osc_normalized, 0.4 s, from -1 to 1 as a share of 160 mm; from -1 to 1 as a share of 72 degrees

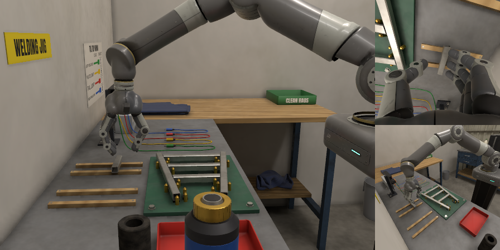R 697 -295 90, 4 2 -100, 99 16 5, 45, tips 0 -35 176, 30 33 178, 0 33 178, -30 34 178. Base. Camera 548 740 417, -5 -97 -25, -100 5 0

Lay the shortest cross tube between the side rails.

[0.149, -0.088, -0.034, -0.003, 0.003, -0.106, 0.40, 0.000, 0.000, 0.000, 0.000, 0.000, 0.000, 0.000, 0.000, 0.000, 0.000, 0.000, 0.000, 0.000, 0.000, 0.000]
